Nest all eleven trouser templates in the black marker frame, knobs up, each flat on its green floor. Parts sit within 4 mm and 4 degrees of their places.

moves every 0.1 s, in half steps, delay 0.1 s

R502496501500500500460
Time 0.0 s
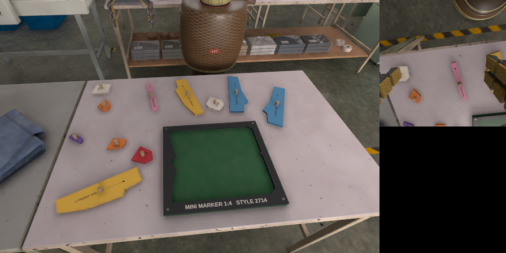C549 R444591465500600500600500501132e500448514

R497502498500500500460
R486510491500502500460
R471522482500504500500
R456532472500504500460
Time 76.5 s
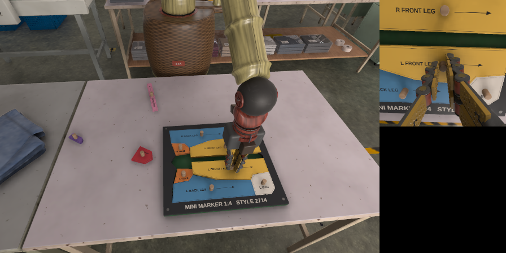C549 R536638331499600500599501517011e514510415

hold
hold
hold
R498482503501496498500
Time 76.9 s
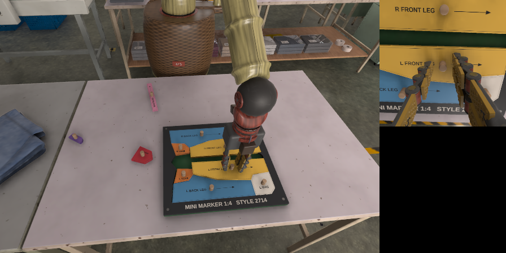C549 R536638331500600500599500517034e514509415

R496466502501494498500
R486454503498490499500
R471458508500486500500
R452466512500486500500
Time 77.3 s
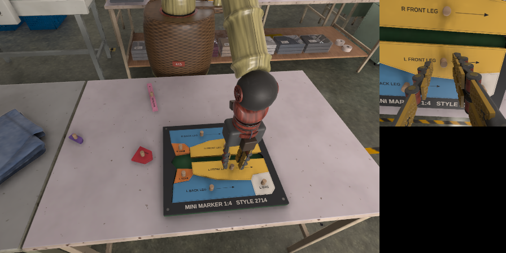C549 R535633331501600500598500521034e513505417

R432476514500486500500
R411484517500486500500
R396490522500484500500
R391494523500484500500
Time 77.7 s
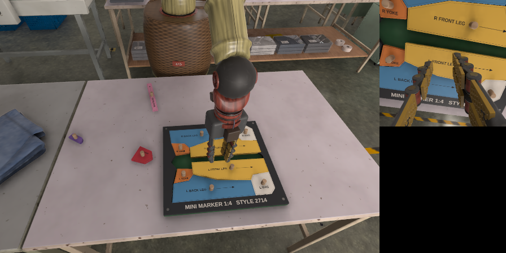C549 R522628333501600500595500531034e505498419

R391496523500486500500
R392496524502486501500
R392498524501486503500
R392496522499484502500
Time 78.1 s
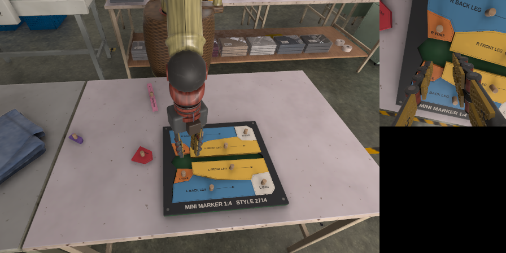C549 R498628338501600500591499542034e493493421

R392500524500484500500
R397504520500486500500
R407510520500486500500
R424516516501486503500
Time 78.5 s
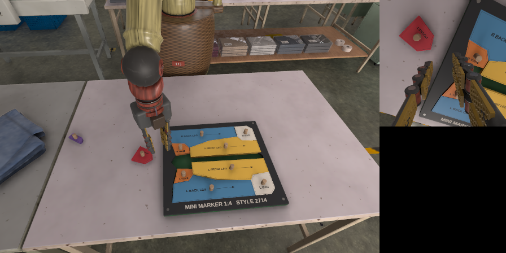C549 R476629342501600499585499552034e481491423

R442520513501486503500
R466520509499488502500
R482514505
R493506503500498500500
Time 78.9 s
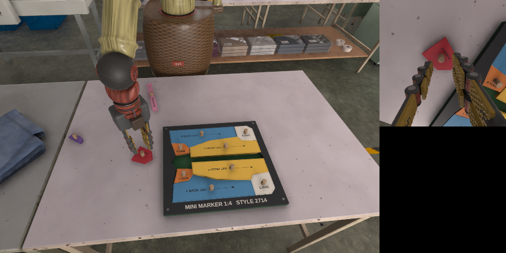C549 R462634344501600500580500560034e474494422

hold
R501496503
hold
hold
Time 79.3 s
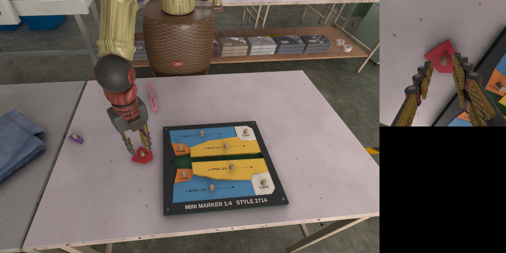C549 R461635345501600500579499561034e473494422

hold
R502496501
R503496502
hold
hold
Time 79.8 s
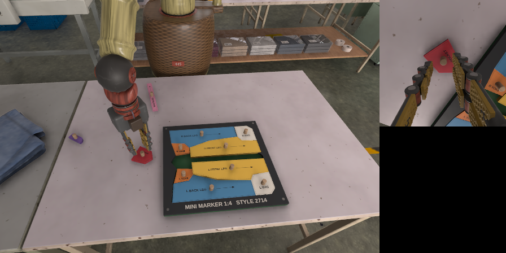C549 R462635345501600500579499561034e473494422

hold
R499506502499500502500
R499516502
R501524503
R502524501500500500466
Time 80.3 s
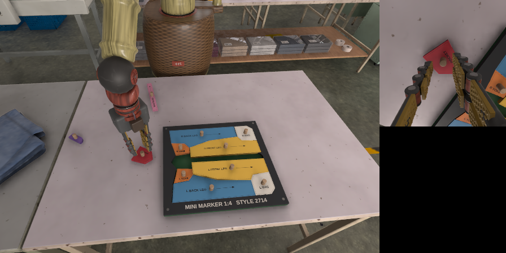C549 R462637345500600500579500561034e473496421

R502518501
R499510502
hold
R501498503
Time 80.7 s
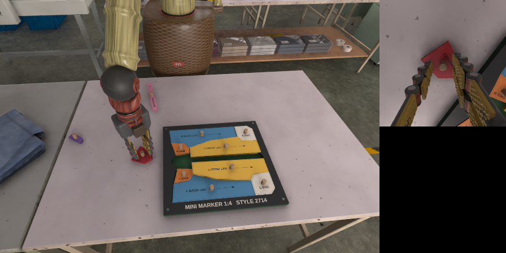C549 R462641344500600500579500561033e473499420

hold
hold
R499498502
hold
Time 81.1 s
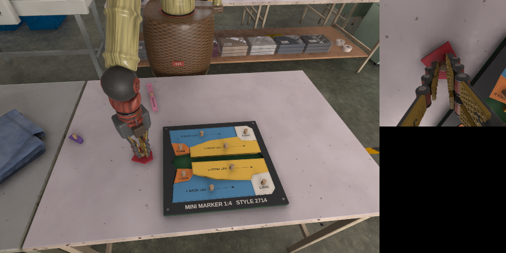C549 R462641345500600500579500561012e473499420

hold
R499480502
R501462503
R504444500500506500500
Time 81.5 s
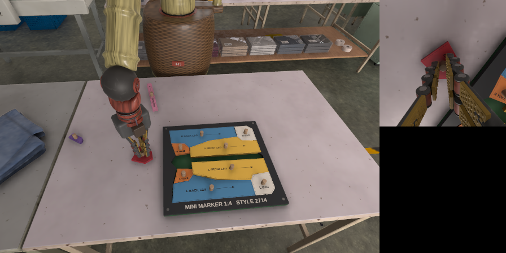C549 R462641345500600500579500561011e473498420

R508442503500516500500
R513448499500528500500
R517460499500538500500
R523472498502550501500
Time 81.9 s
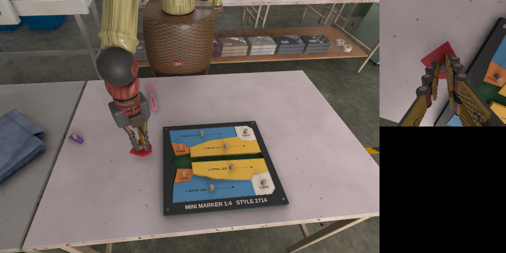C549 R463629344500600499586501552011e475491424

R527480495500560500500
R529488495500564500500
R530494498500564500500
R530496498500564500500
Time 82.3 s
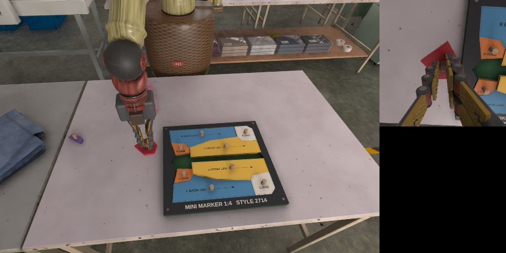C549 R469626343499600500599501512011e478489424

R528496496498564499500
R529496495498564499500
R528496496499564497500
R528496496501564498500
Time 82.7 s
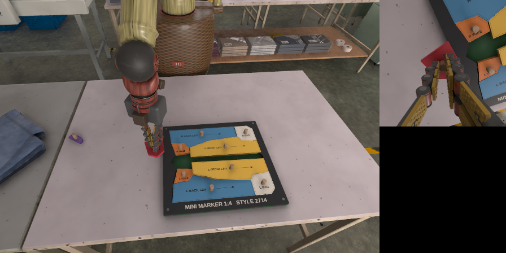C549 R476626342500600500594500465011e481489424

R528496496500564500500
R528496496500562500500
R528496496500564500500
R528496496498564499500
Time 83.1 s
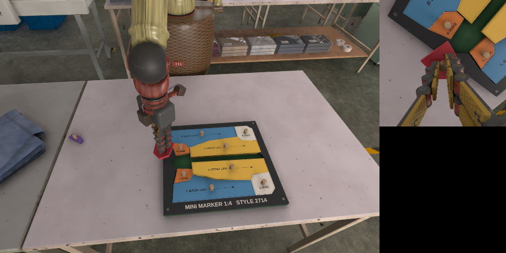C549 R482626341500600500568500426011e485490423

R530498498498564499500
R527498498500564500500
R528496496500564500500
R528498496500564500500
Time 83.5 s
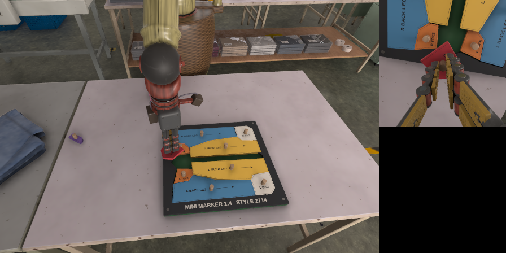C549 R488626340500600500526500403011e488490422

R527502498500564500500
R523508498498558499500
R518514497498552499500
R512524500500542500500
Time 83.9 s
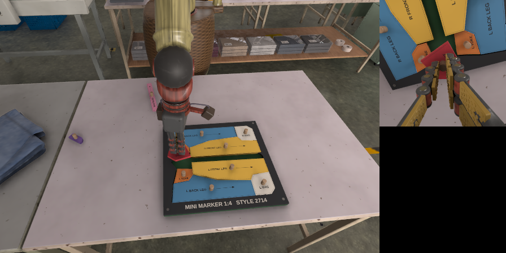C549 R494627339500600500480500402011e491492421

R506530502500530500500
R503530502498516499500
R501524503498508499500
R498512503
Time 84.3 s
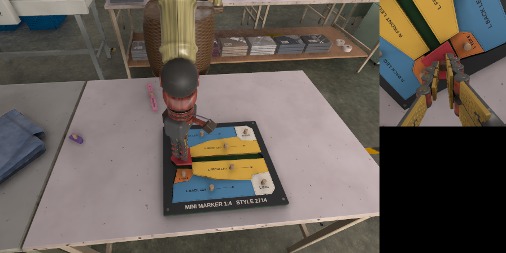C549 R497633338500600500458500409011e492496419

hold
R499496502
hold
hold
hold
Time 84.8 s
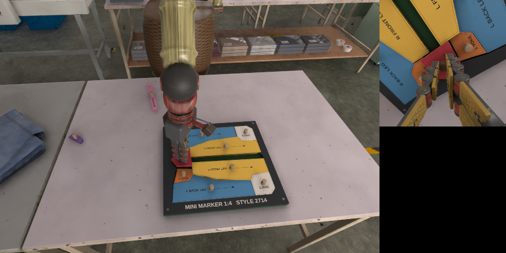C549 R497635338500600500456500410011e492498419

R497496501
hold
R496496502
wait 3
R499498502500502500500
R500502500500504500500
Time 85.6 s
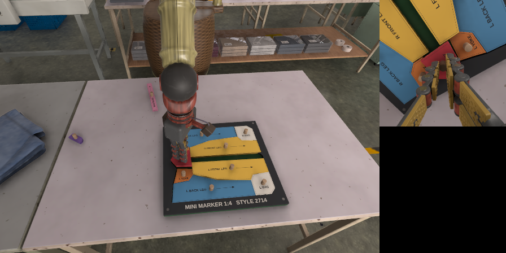C549 R496635338500600500456500410011e492498419

R500504500500504500500
R499506502
R498508503500502500500
R497508505
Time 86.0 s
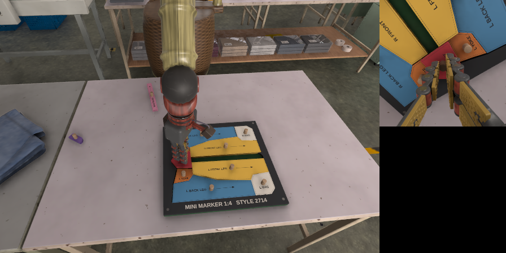C549 R497637338500600500454500411011e493499418

R496506502
R496506502
R496504502500500500524
hold
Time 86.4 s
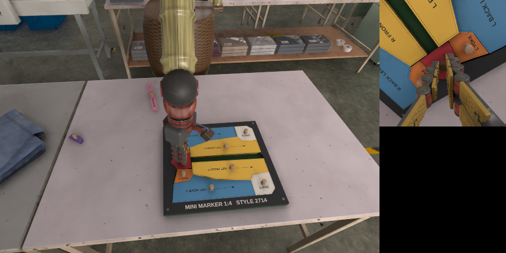C549 R496639338500600500454500411011e492500417

hold
hold
hold
hold
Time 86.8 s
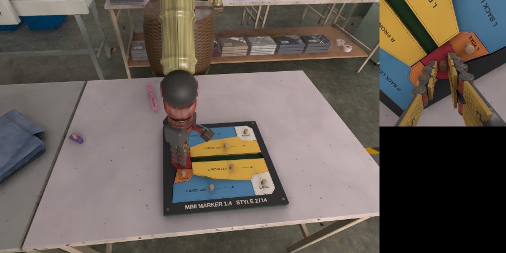C549 R496640338500600500454500411024e492501417

hold
R499496502
hold
hold
R499478502
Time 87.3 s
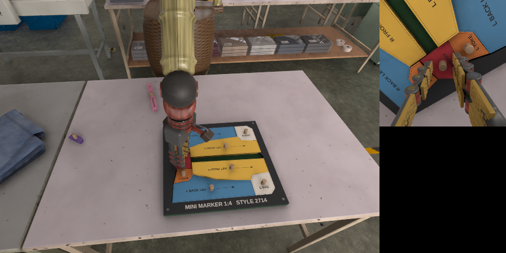C549 R496640338500600500454500411035e492501417

R496460502
R487450506498498499500
R472458511
R451464514500498500500
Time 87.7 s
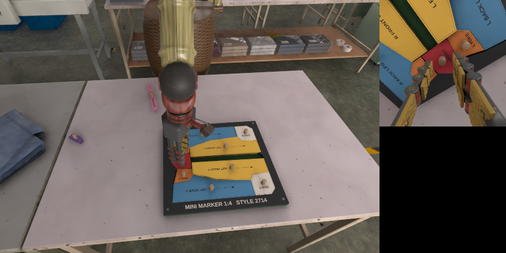C549 R495634338500600500454500411035e492496419

R432476518
R411484525500496500500
R398490528
R391492531
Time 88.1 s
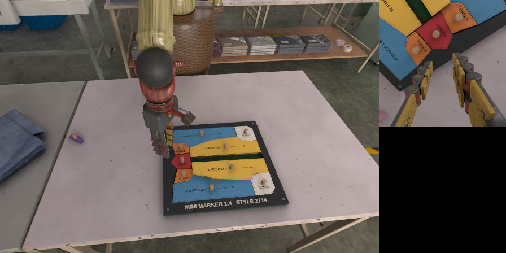C549 R481628342500600499456499410035e484491423

R391496531502498501500
R391496531
R391498531500498500500
R391498531500496500500
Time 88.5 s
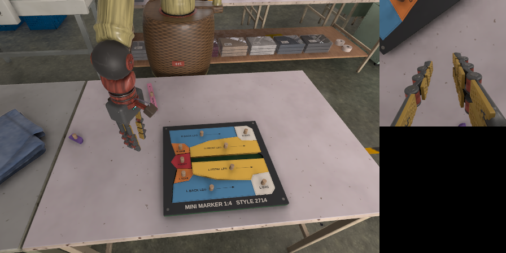C549 R458628348500600500457500410035e472489426

R391498531
R391496531501498503500
R394496530499498502500
R394498530499498502500
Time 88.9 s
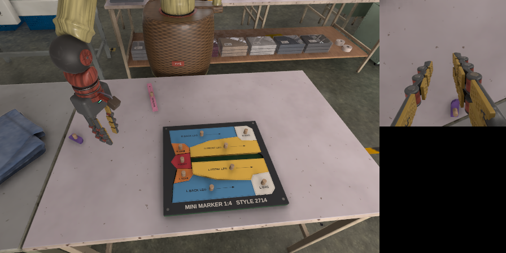C549 R434628354501600500459500409035e459489429

R395500531501498503500
R401504530501498503500
R410508526500498500500
R428514521500496500500
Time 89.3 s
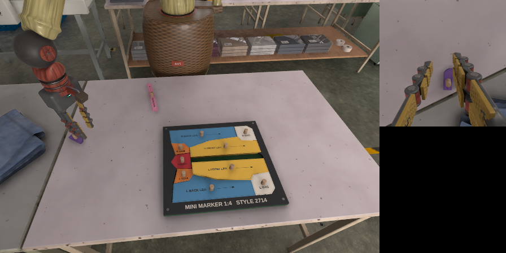C549 R411629360500600499461500408035e446491432

R445518515
R468518510
R484514507
R495506504
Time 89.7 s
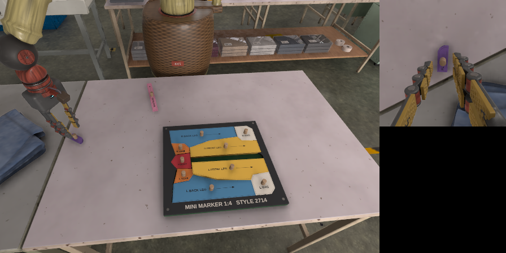C549 R398633363501600500462500407035e439496433

hold
hold
hold
hold
hold
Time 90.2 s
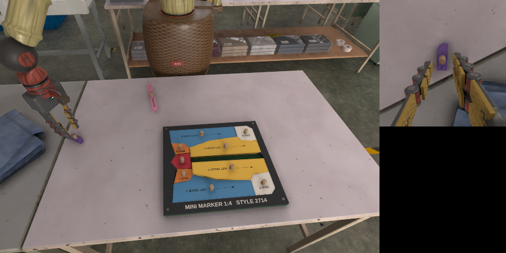C549 R397635363500600500462500407035e438497432

R503496502
R506496502
hold
hold
hold
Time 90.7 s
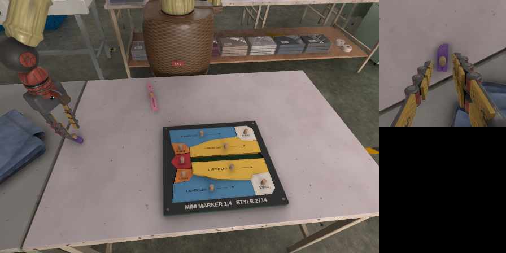C549 R397635363500600500462500407035e438497432

R502506504
R502516504
R502524504
R501522503499500502465
R502518504
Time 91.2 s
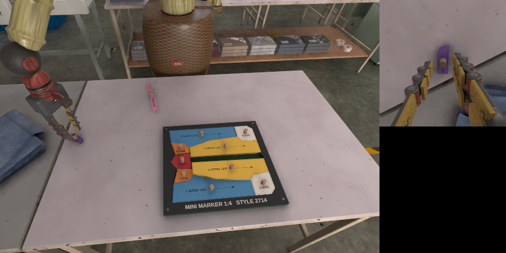C549 R397638363500600500462500407035e438500432

R503510502
hold
hold
hold
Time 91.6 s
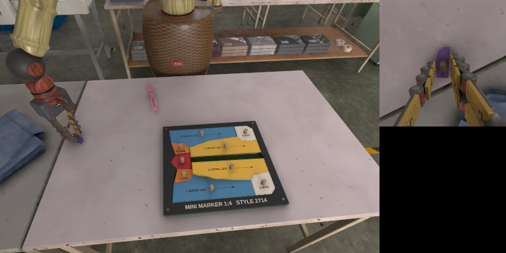C549 R398642363500600499462499407021e438502431

hold
hold
hold
R501478503
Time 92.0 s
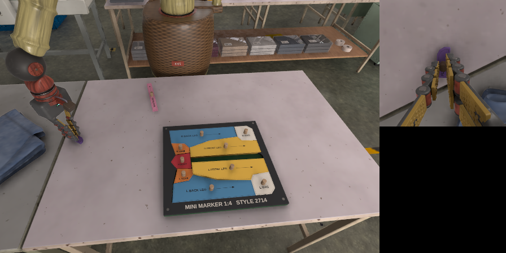C549 R398641363500600499462499407011e438501431

R503460502
R513444499500498500500
R527444498500494500500
R548448495500492500500
